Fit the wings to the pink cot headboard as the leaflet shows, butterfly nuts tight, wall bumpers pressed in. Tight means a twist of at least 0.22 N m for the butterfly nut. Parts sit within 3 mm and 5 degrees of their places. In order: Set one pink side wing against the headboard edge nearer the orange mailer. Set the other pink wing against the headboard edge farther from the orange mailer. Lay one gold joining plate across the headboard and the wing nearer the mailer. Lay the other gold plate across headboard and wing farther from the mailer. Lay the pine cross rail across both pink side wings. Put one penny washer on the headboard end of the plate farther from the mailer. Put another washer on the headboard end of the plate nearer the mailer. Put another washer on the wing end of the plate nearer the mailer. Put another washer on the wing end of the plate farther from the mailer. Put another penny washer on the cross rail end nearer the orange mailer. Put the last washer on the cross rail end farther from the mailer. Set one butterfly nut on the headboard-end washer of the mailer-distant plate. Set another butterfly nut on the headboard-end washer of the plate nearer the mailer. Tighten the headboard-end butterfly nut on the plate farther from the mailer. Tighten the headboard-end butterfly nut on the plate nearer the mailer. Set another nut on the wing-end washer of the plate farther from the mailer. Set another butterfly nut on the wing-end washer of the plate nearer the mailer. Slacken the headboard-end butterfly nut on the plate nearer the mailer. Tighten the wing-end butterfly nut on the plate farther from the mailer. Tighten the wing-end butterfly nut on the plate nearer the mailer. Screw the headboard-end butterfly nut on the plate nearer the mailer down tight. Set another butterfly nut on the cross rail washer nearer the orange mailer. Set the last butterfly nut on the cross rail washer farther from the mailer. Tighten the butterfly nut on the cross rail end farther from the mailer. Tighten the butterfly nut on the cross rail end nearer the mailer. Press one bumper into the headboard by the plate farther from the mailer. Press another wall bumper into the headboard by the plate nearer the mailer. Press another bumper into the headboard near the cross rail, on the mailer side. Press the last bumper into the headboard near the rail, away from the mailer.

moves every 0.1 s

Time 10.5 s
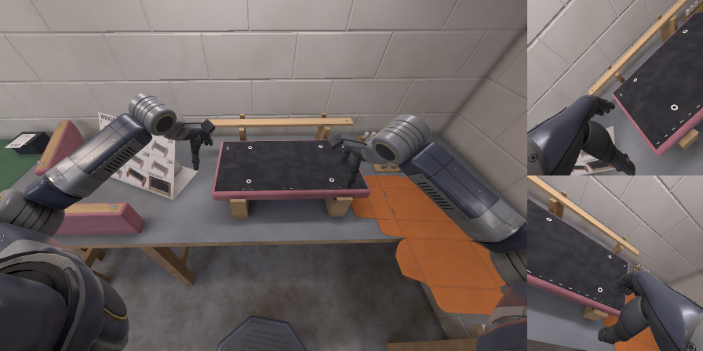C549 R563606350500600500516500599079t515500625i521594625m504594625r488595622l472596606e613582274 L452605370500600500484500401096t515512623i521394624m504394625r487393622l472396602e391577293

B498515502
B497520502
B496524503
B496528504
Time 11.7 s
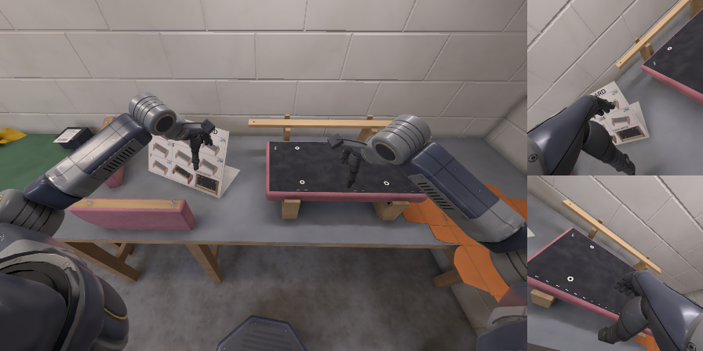C549 R563606350500600500516500599079t515500625i521594625m504594625r488595622l472596606e613582274 L452605370500600500484500401096t515512623i521394624m504394625r487393622l472396602e392577293

B491560508
B491562507
B490563507
B490565508
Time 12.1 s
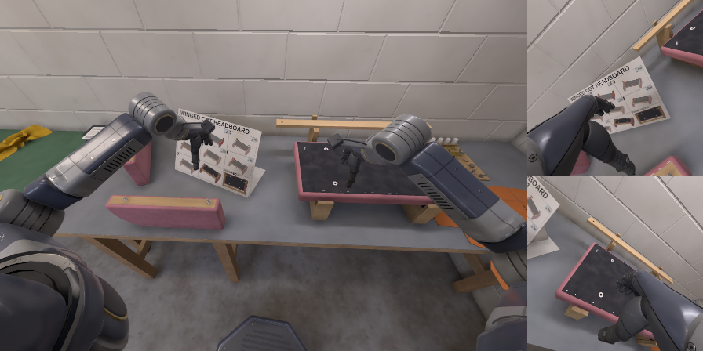C549 R563605350500600500516500599079t515500625i521594625m504594625r488595622l472596606e614582274 L453605370500600500484500401096t515512623i521394624m504394625r487393622l472396602e392577293

B490566509
B490566509
B489567508
B489567508
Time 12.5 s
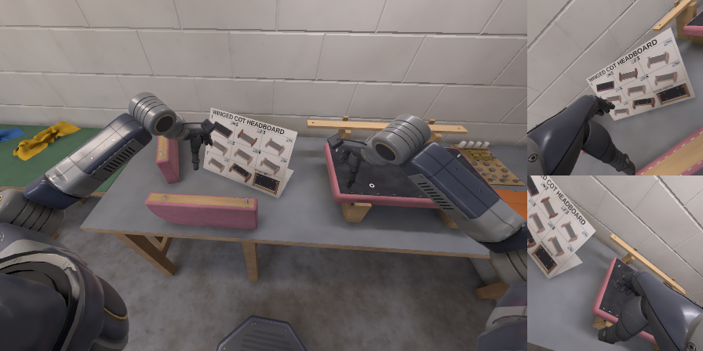C549 R563605350500600500516500599079t515500625i521594625m504594625r488595622l472596606e614582274 L453605370500600500484500401096t515512623i521394624m504394625r487393622l472396602e392577293

B490567508
B490566509
B490565508
B490564508
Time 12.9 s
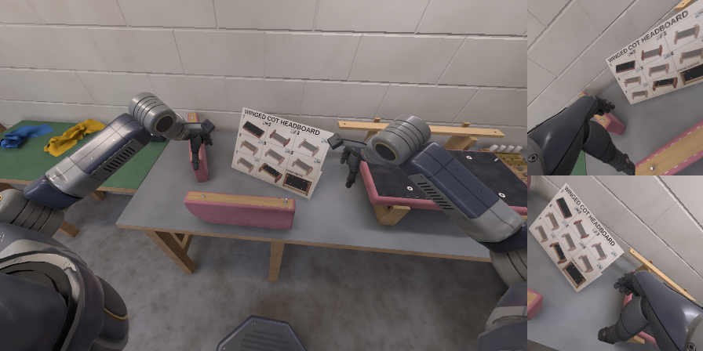C549 R564605350500600500516500599079t515500625i521594625m504594625r488595622l472596606e614582274 L453605370500600500484500401096t515512623i521394624m504394625r487393622l472396602e393577293

B490562508
B490560508
B491558507
B492556507
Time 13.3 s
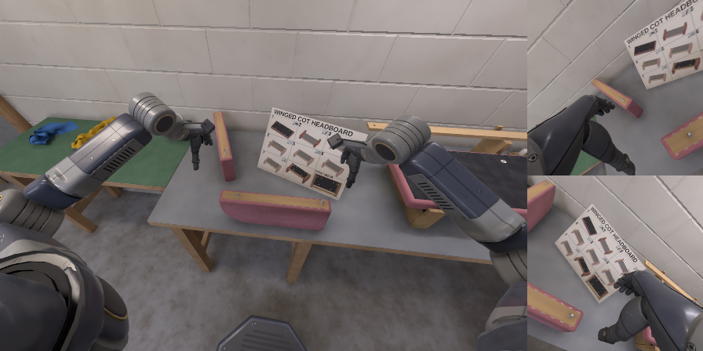C548 R564605350500600500516500599079t515500625i521594625m504594625r488595622l472596606e614582274 L453605370500600500484500401096t515512623i521394624m504394625r487393622l472396602e393577293

B492552507
B493549506
B493546505
B494542505
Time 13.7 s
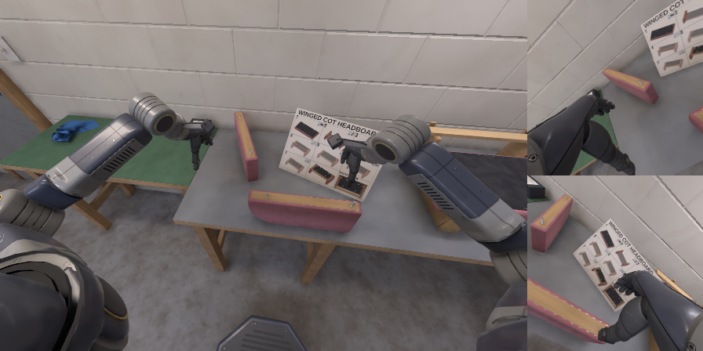C549 R564605350500600500516500599079t515500625i521594625m504594625r488595622l472596606e614582274 L453605370500600500484500401096t515512623i521394624m504394625r487393622l472396602e393577293

B494538505
B495534505
B495530504
B496525503
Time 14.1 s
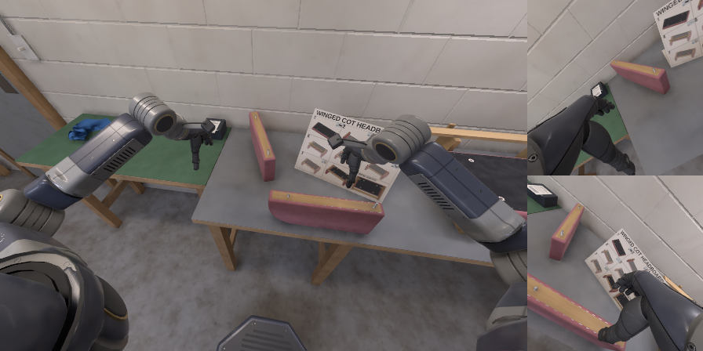C549 R564605350500600500516500599079t515500625i521594625m504594625r488595622l472596606e615582274 L453605370500600500484500401096t515512623i521394624m504394625r487393622l472396602e393577293

B497521502
B498516502
B498511501
B499506501
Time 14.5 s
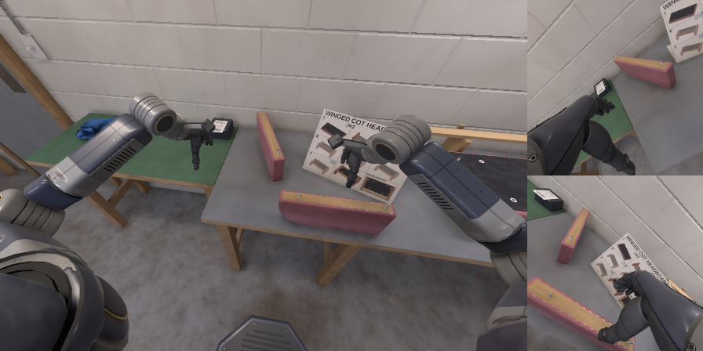C549 R564605350500600500516500599079t515500625i521594625m504594625r488595622l472596606e614582274 L453605370500600500484500401096t515512623i521394624m504394625r487393622l472396602e393577293

hold
hold
hold
Le506513502
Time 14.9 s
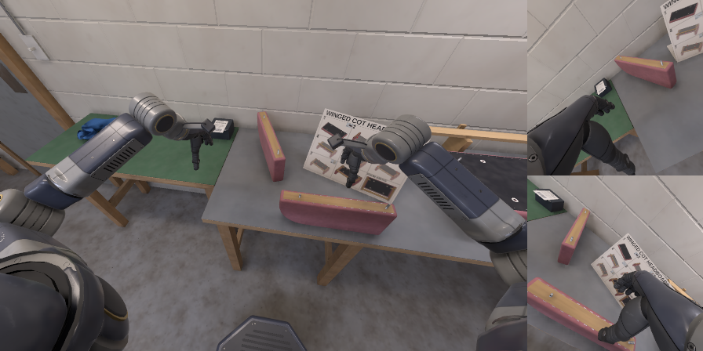C549 R563606350500600500516500599079t515500625i521594625m504594625r488595622l472596606e614582274 L453605370500600500484500401096t515512623i521394624m504394625r487393622l472396602e392577293

Le515530504
Le521537505
Le524536505
L501499499e527533505
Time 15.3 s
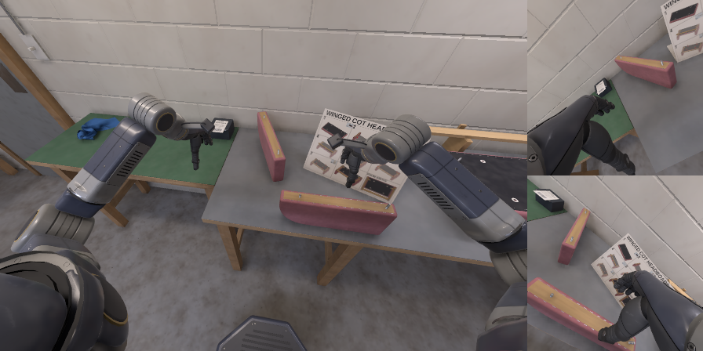C549 R563605350500600500516500599079t515500625i521594625m504594625r488595622l472596606e614582274 L453605370500600500484500401096t515512623i521394624m504394625r487393622l472396602e400592295

Le529530505
Le529527505
Le530524505
Le531521505
